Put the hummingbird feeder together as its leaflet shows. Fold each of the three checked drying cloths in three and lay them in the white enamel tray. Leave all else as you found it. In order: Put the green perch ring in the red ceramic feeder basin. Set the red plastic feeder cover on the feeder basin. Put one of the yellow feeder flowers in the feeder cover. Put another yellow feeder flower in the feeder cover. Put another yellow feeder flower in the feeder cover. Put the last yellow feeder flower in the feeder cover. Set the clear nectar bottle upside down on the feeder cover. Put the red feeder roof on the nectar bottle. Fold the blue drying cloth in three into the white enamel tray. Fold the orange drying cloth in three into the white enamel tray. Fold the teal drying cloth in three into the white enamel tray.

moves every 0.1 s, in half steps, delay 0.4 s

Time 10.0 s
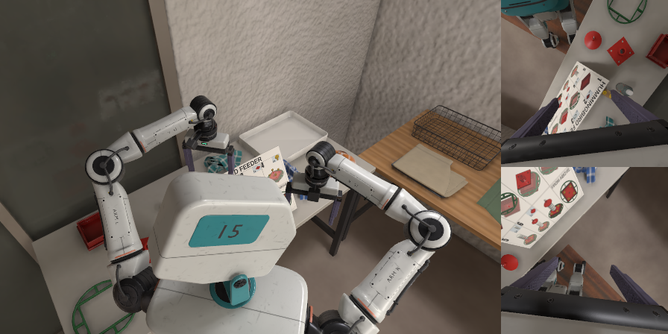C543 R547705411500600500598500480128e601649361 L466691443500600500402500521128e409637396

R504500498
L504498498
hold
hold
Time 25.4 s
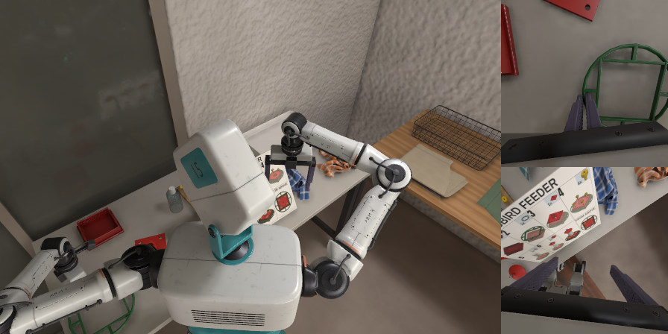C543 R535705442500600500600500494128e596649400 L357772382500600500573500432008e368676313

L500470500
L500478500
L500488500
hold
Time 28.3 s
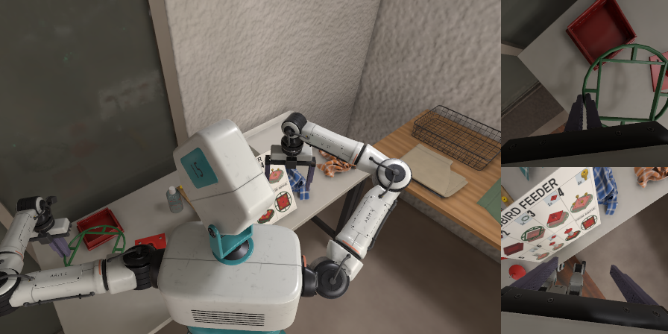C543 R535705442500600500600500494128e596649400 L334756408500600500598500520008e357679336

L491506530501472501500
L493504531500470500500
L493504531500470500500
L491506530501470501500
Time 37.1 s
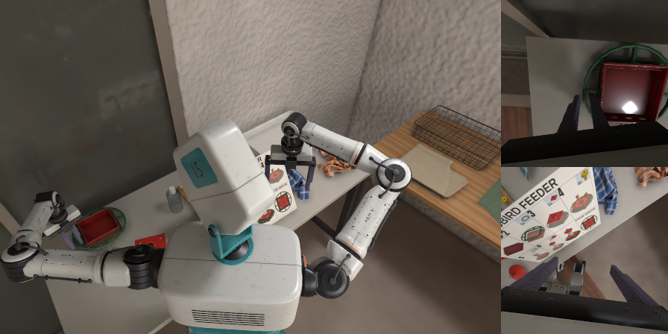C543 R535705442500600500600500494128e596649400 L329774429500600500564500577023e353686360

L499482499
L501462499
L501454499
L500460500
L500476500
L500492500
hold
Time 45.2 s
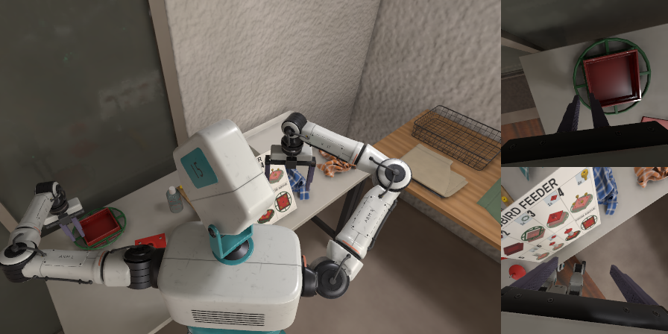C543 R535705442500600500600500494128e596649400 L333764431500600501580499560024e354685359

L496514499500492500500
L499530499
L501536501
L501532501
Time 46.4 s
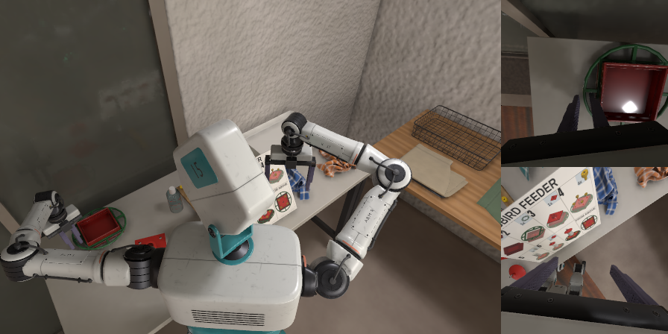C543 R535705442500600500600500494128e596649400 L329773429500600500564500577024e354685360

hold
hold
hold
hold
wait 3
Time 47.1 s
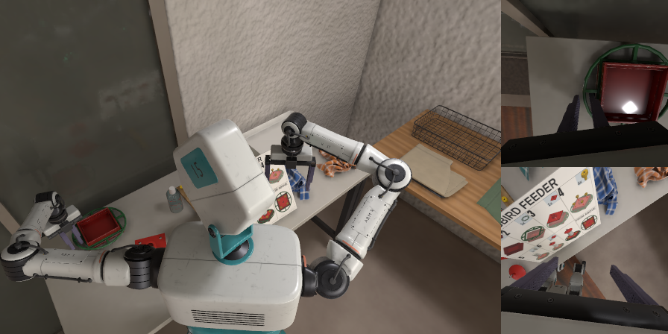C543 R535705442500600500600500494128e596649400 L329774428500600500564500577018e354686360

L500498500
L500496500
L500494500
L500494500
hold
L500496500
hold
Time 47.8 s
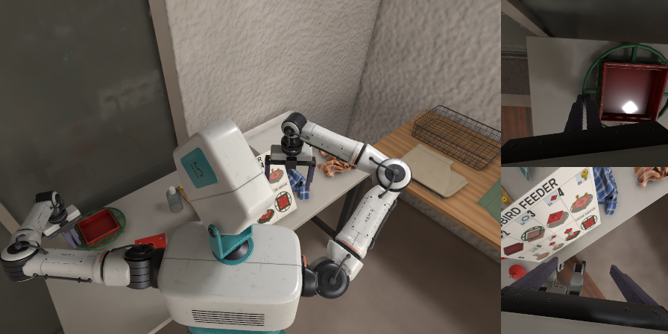C543 R535705442500600500600500494128e596649400 L329773428500600500564500577008e354686360

hold
hold
L500494503
L501488501
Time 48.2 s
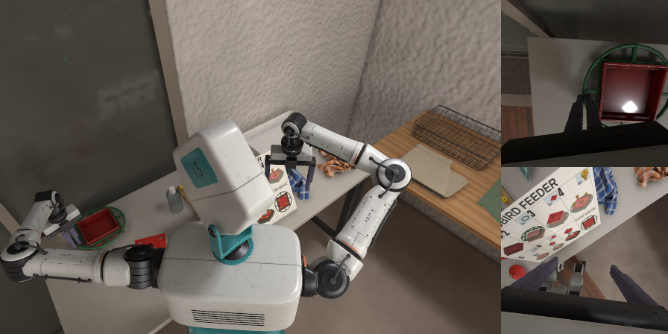C543 R535705442500600500600500494128e596649400 L329773428500600500564500577008e354685360

L500482500
L499478499
L500476500
L500476500
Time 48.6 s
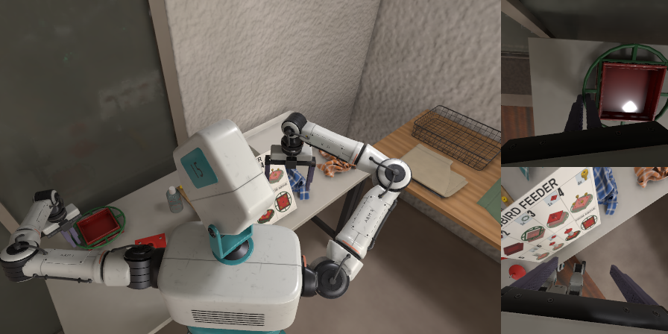C543 R535705442500600500600500494128e596649400 L329772429500600500564500577008e354685360

L500480500
L500484500
L500490500
L500494500
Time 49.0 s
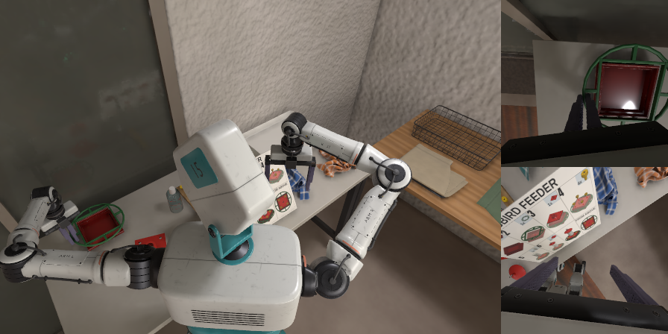C543 R535705442500600500600500494128e596649400 L329767429500600500564500577008e354684359

hold
L501498501
hold
hold
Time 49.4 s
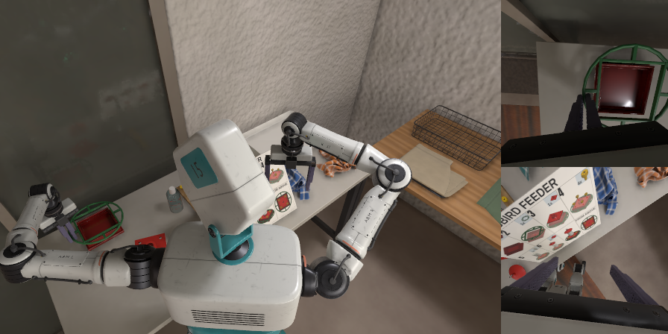C543 R535705442500600500600500494128e596649400 L329764428500600500564500577008e354684358

hold
hold
hold
hold
hold
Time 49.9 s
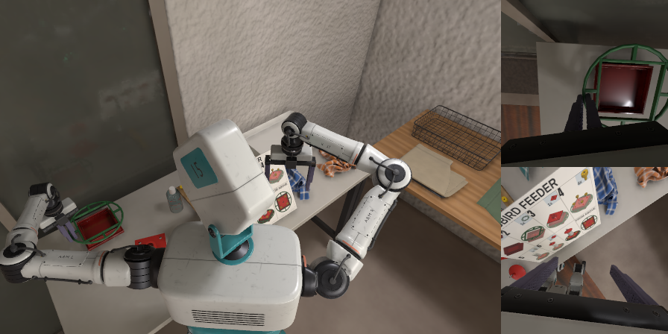C543 R535705442500600500600500494128e596649400 L329763429500600500564500577008e354684358

L500506500
L501510499
L501512499
L499510499
L500510500
L500512500
L500512500
L500510500
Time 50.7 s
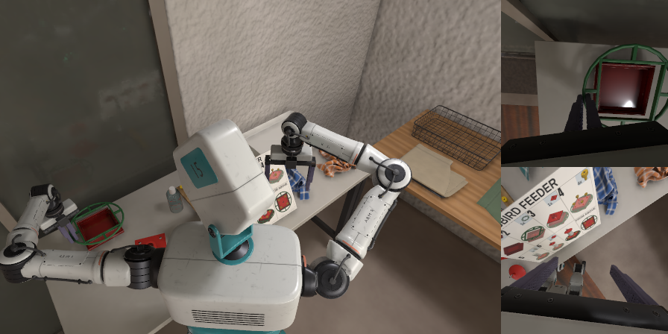C543 R535705442500600500600500494128e596649400 L330765428500600500564500577008e354684358

L500512500
L500514500
L500514500
L500512500
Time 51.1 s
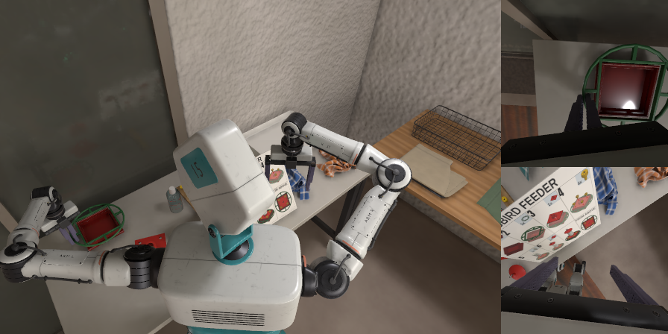C543 R535705442500600500600500494128e596649400 L329768428500600500564500577008e354684359

L500510500
L500510500
L500510500
L500508500
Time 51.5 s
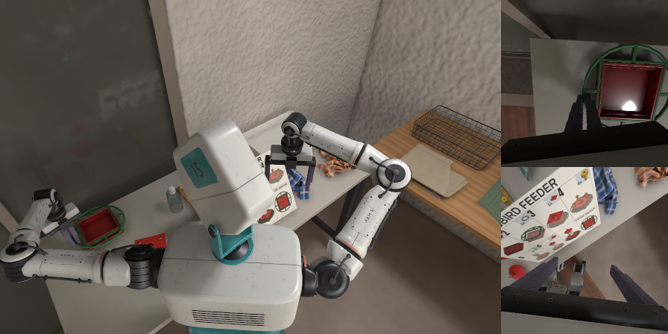C543 R535705442500600500600500494128e596649400 L329771428500600500564500577008e354685359

L500504500
L500504500
hold
hold
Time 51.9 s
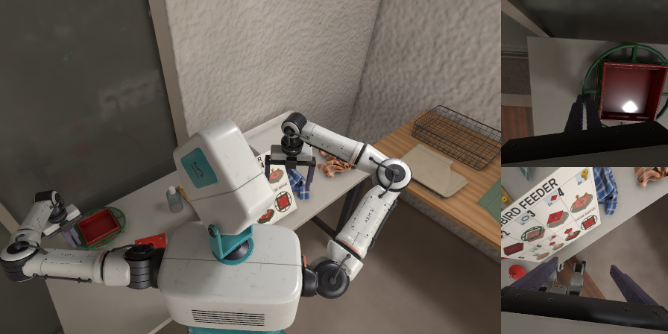C543 R535705442500600500600500494128e596649400 L329773428500600500564500577008e354685360

L500500500500500500515
hold
hold
hold
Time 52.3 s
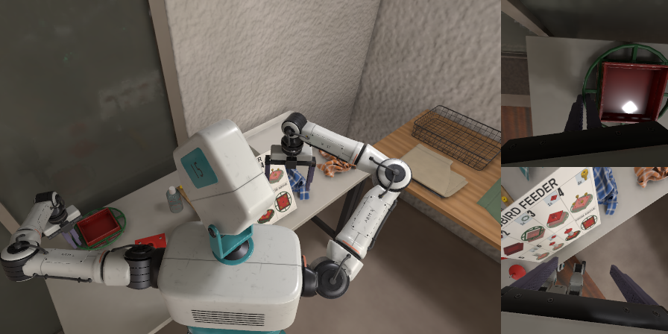C543 R535705442500600500600500494128e596649400 L329774428500600500564500577008e354685360

hold
hold
hold
hold
L500480500
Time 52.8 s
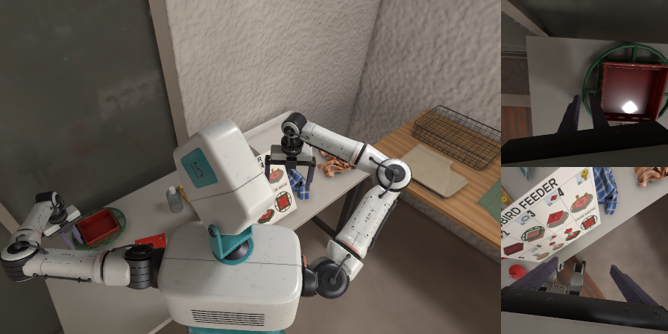C543 R535705442500600500600500494128e596649400 L329774428500600500564500577023e354685360

L500462500
L500454500
L500456500
L500474500
L500492500
hold
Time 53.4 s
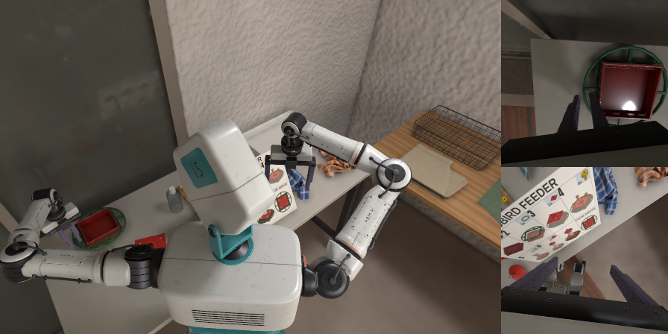C543 R535705442500600500600500494128e596649400 L329769428500600500564500577023e354684359

hold
L503500503500506500540
L507500504500514500540
L512500508500522500540
L515500511500526500540
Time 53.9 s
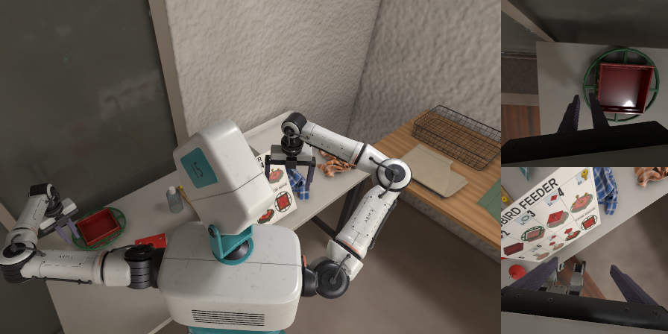C543 R535705442500600500600500494128e596649400 L329764428500600500564500577023e354684358

L516500509500528500540
L516500509500530500540
L516500509500530500540
L516500509500530500540
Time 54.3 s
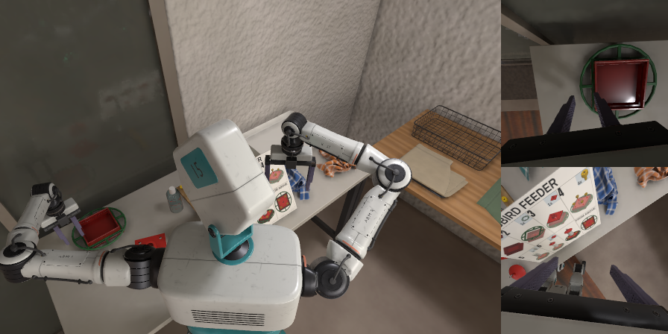C543 R535705442500600500600500494128e596649400 L331764430500600500572500569057e354684358

L514500508500530500500
L514500508500530500500
L515500511500530500500
L516500512500530500500
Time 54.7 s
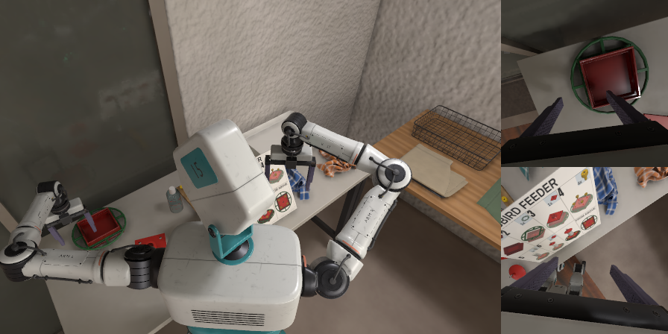C543 R535705442500600500600500494128e596649400 L335764432500600500586500551117e354684359

L517500511499530499500
L516500509499528499500
L514500508500528500500
L516500509500530500500
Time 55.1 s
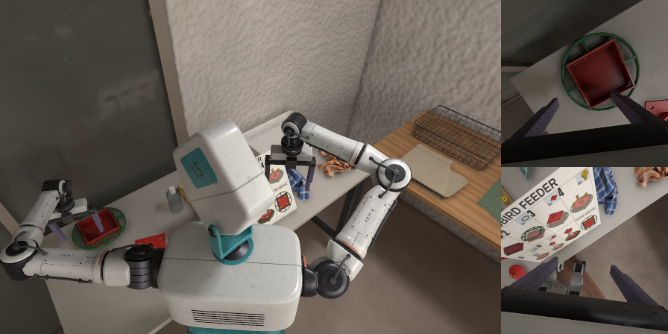C543 R535705442500600500600500494128e596649400 L338764434500600500595500530128e354685360

L516500509500530500500
L515502511500528500500
L510510507500520500500
L506518503500510500500
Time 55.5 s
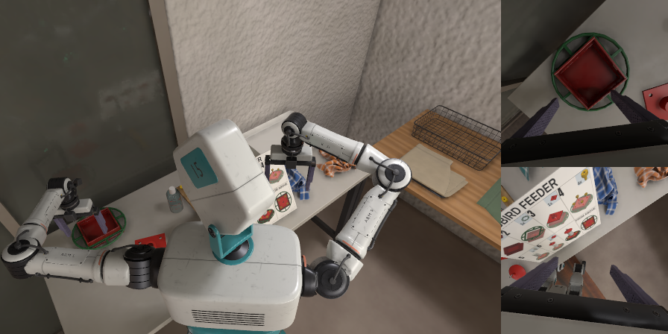C543 R535705442500600500600500494128e596649400 L342764436500600500600500508128e354686362

L501520501
L500520500
L500518500
L500516500
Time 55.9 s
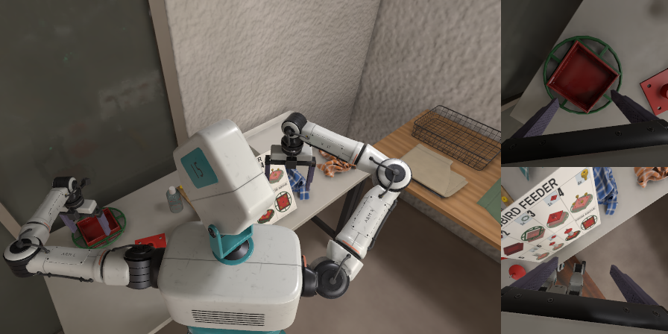C543 R535705442500600500600500494128e596649400 L344765437500600500599500490128e354687364

L500514500
L500512500
L500510500
L500510500
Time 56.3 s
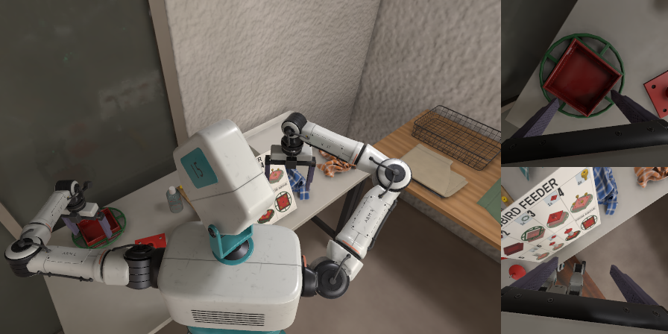C543 R535705442500600500600500494128e596649400 L344769438500600500599500489128e354687364

L500510500
L500514500500500500500
L500516500
L500518500
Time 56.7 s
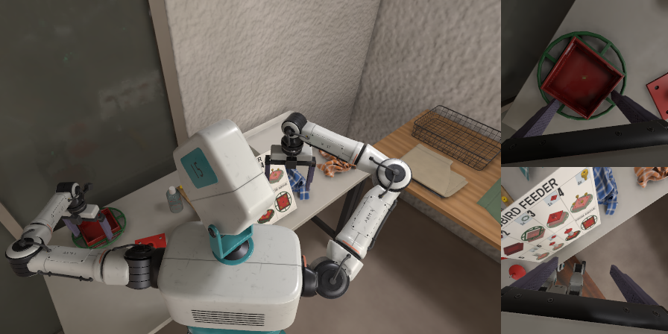C543 R535705442500600500600500494128e596649400 L344771438500600500599500490128e354688365

L500520500
L500522500
hold
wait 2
L500504500
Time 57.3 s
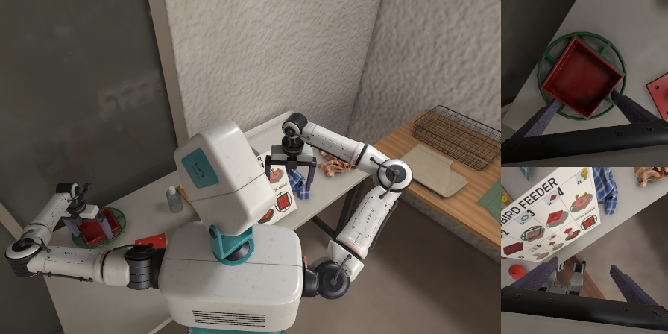C543 R535705441500600500600500494128e596649400 L344771438500600501599500490128e354688364

L500486500
L500468500
L501456499
L501472499
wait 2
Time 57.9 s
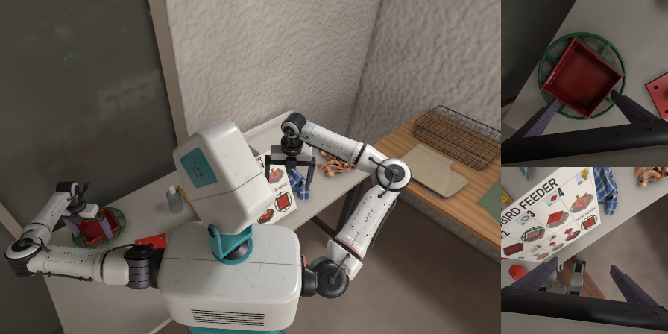C543 R534705442500600500600500494128e596649400 L344770438500600500599500489128e354688364

hold
L497500497500494500460
L493500496500488500460
L487498493500480500460
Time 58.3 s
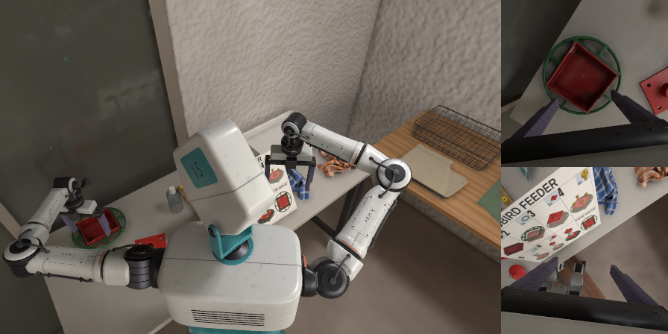C543 R535705442500600500600500494128e596649400 L344765438500600500599500489128e354687363

L486498492500474500500
L485498489500470500460
L485500489500470500460
L484500491500472500460
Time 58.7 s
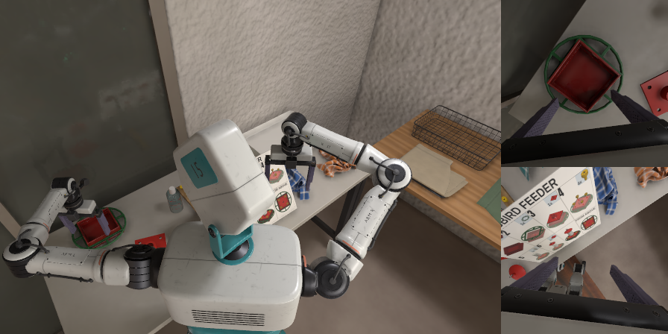C543 R535705442500600500600500494128e596649400 L343765437500600500600500496124e354686363

L484500491500472500460
L486498492500472500460
L487498491500472500460
L485498489500472500475
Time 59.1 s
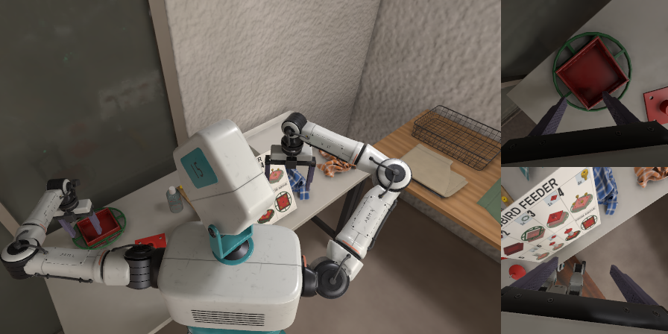C543 R535705442500600500600500494128e596649400 L340764435500600500598500518088e354685362

L484500491500470500500
L484498491500470500500
L484498491499472501500
L486498492499472501500
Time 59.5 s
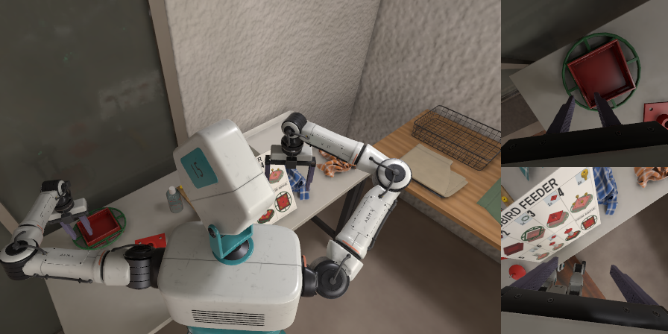C543 R535705442500600500600500494128e596649400 L337764433500600500592500538048e354685360

L486500492500472500500
L484500491500472500500
L485498489500472500500
L488498492501478501500
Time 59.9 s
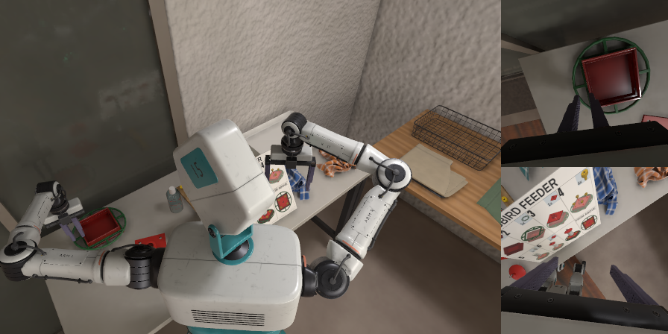C543 R535705442500600500600500494128e596649400 L333764431500600500582500558023e354684359

L491502495501484501500
L497516497500492500500
L499528499
L499534501
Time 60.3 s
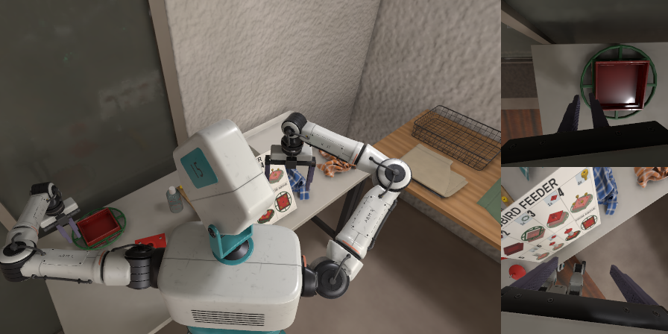C543 R535705442500600500600500494128e596649400 L330763429500600500567500574023e354683359

L500534500
L501526501500500500500
L500520500
L500514500
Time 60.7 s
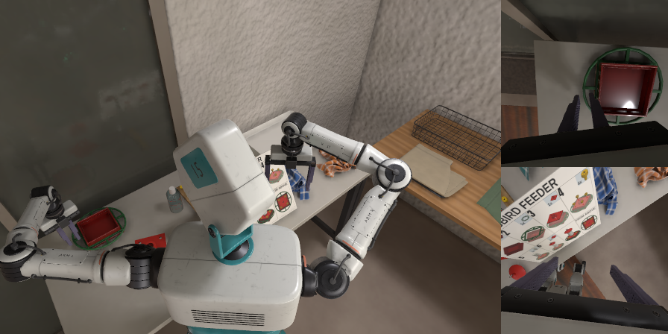C543 R535705442500600500600500494128e596649400 L329767428500600500564500577023e354683359

L500510500
hold
L500502500
hold
